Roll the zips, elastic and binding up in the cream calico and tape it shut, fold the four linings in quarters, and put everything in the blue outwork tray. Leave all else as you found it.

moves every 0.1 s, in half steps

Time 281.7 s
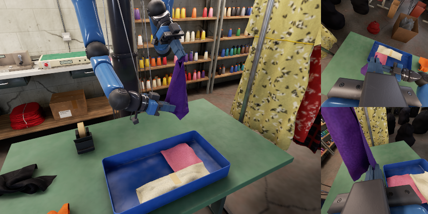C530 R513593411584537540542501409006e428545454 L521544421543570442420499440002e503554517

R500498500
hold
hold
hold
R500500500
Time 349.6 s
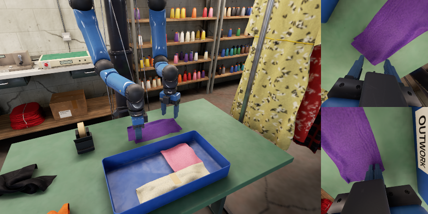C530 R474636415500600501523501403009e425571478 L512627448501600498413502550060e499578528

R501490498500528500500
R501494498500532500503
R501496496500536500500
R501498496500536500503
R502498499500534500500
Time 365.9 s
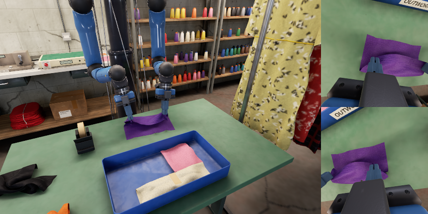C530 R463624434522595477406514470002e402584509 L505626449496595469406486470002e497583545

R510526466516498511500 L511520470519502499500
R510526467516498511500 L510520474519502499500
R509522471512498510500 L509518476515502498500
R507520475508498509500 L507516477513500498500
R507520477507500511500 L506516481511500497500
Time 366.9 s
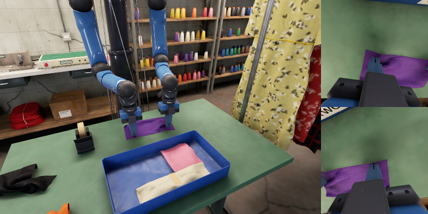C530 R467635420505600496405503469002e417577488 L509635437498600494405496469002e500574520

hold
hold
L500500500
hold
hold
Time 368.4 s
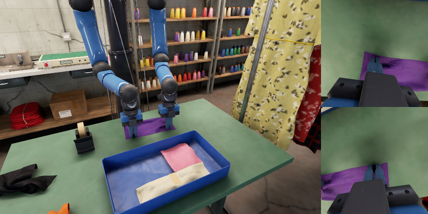C530 R466638420500600500405500469011e420576484 L510638437500600501405500469002e500572516

R494502498 L506502502
R496502499500500500504 L506502502500500500519
R496500499 L506502502
R494500498499500502505 L506502502498500499504
R494502498 L506502502
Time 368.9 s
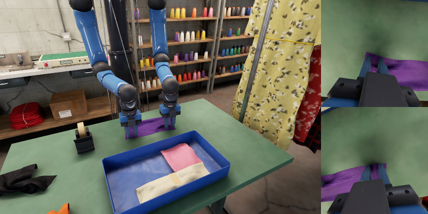C530 R465638419500600500405500469025e419576485 L511638438500600500405500469024e500572516

R494502498500500500505 L508502502500500500505
R494500498 L508502502
R494500498502500501504 L506502502500500500505
R494502498 L506502502
R494500498500500500500 L508502502
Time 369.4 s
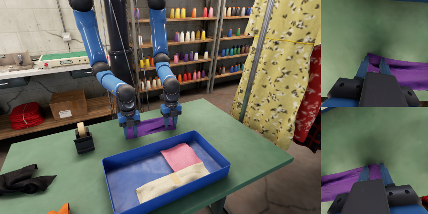C530 R464638419500600501405500469034e419576484 L512638438500600500405500469034e501572517

R494500498 L507500504
R494500498 L507500504
R494496498 L508496502
R494490498 L506490502
R496486499 L504486501
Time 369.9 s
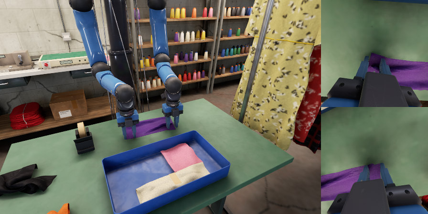C530 R462637418500600501405500469034e418576485 L514637439500600500405500469034e502573517

R496482499 L504482501
R498476499 L502476501
R500472500 L500472500
R500480500 L500482500
hold
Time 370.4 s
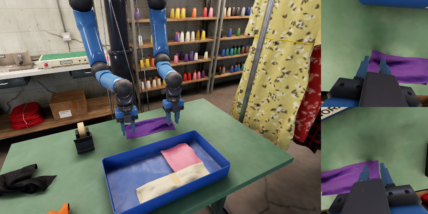C530 R461631418500600500405500469034e417576485 L515632439500600500405500469034e502573518

hold
hold
R500500500500484500500 L499498502500516500500
R502498501500468500500 L499496502500532500500
R502496501500464500500 L499498502500536500500
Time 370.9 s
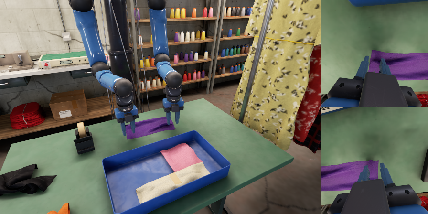C530 R462631418500600501411500455034e418576485 L515631439500600500401500484034e502573518

R500498500500464500500 L499498502500536500500
R500498500500464500500 L498498501500536500500
R500498500500464500500 L498498501500536500500
R501498502500464500500 L499498504500536500500
R501498502500464500500 L499500504500536500500
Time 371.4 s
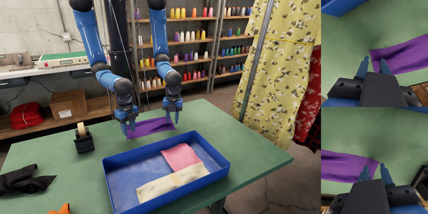C530 R462631418500600500431500427034e418576485 L514631440500600500402500519034e501573518

R501500502500464500500 L499500504500536500500
R501500502500464500500 L497498503500536500500
R501500502500464500500 L497498503500536500500
R501498502500464500500 L499498504500536500500
R501498502500464500500 L499498504500536500500
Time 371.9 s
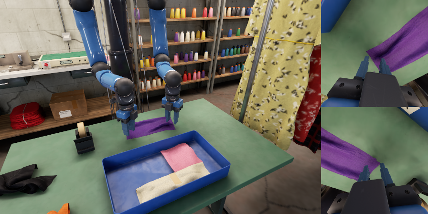C530 R462631419500600500460500408034e418576485 L514631441500600500414500552034e501574519

R501498502500464500500 L499500504500536500500
R499500502501464498500 L496500505500536500500
R499500502501464498500 L496498505500536500500
R501498502500464500500 L496498505500536500500
R503498503500464500500 L498500506500536500500
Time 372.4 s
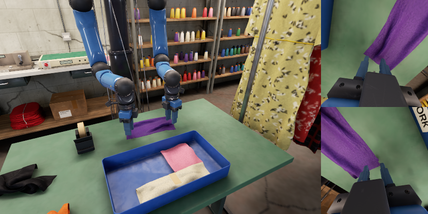C530 R462631419500600501495501400034e418576485 L513631442500600500437500578034e501574520

R502500501500464500500 L498500506500534500500
R501500502500466500500 L498502506500534500500
R501504502500470500500 L496506505500530500500
R503510505500476500500 L494510505500524500500
R503516505500478500500 L496514507500522500500
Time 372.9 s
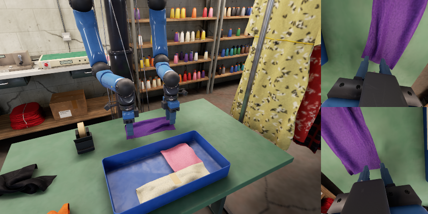C530 R463632420500600501523501403034e418577486 L512633443500600501462500592034e500575522

R501520502500480500500 L496518507500522500500
R499518502500488500500 L499518504
R499514502 L499516502500504500500
R500512500 L500512500
R500512500 L500512500
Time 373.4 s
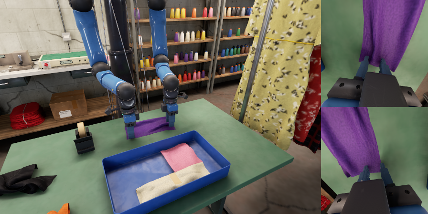C530 R463637420500600501531501405034e418577486 L512637444500600501470499595034e500576523

R500510500 L500510500
R500508500 L499508502
R500504500500500500497 L499504502
hold
hold
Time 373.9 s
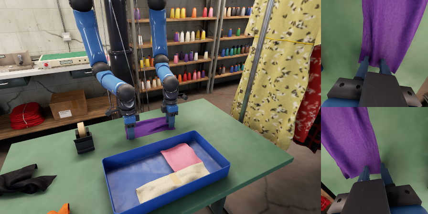C530 R463638420500600501531501405034e418577486 L512638444500600500470500595034e500576523

R500502500500500500496
R500502500500500500508
hold
hold
R499502502500500500495 L500504500500500500495
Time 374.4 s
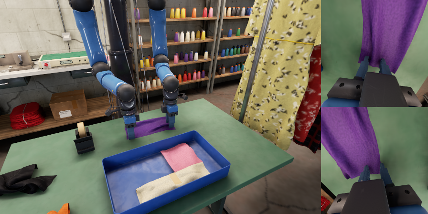C530 R463638420500600500531500405032e418577486 L512638444500600500470500595034e500576523

hold
R500502500500500500495
R500502500500500500495 L500502500500500500495
hold
R500502500500500500495 L500504500500500500495
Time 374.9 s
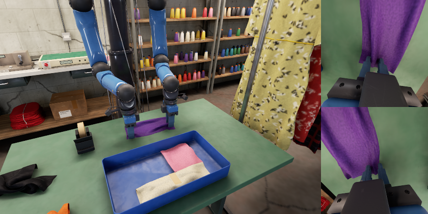C530 R463638420500600500531500405017e418577486 L512638444500600501470499595019e500576523

hold
R500502500500500500495 L500502500500500500495
hold
R500502500500500500496 L501504498500500500495
hold
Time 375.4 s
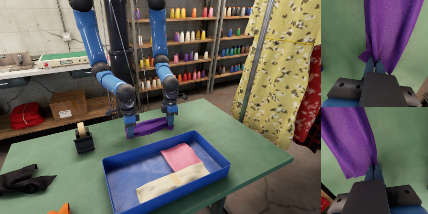C530 R463638420500600500531500405007e418577486 L512638444500600501470499595011e500575522

R500502500500500500497 L502502501500500500497
hold
hold
hold
R498502499500500500497 L500504500500500500497
hold
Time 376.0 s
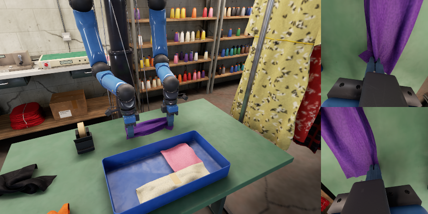C530 R463638421500600500531500405002e418577486 L512638444500600501470499595006e500575522

hold
R502486499498498499504 L504488499496498499500
R507470498494496498500 L507474498493496496497
R509462498490496497500 L507466498491496495500
R507460498490498497500 L507462498490496497500
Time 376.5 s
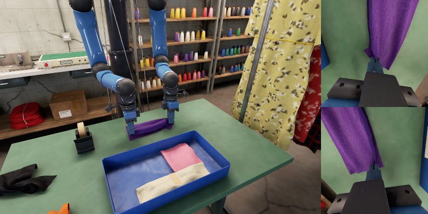C530 R465632420502600495533495406002e417578488 L513633443502600495468505594003e500577525

R507460498493498496500 L509464498490496497500
R507460498493496496500 L507466498493496496504
R507462498490496497500 L507466496493496496500
R507466498492496498500 L507466496493498496500
R504478499 L504480499494498498500
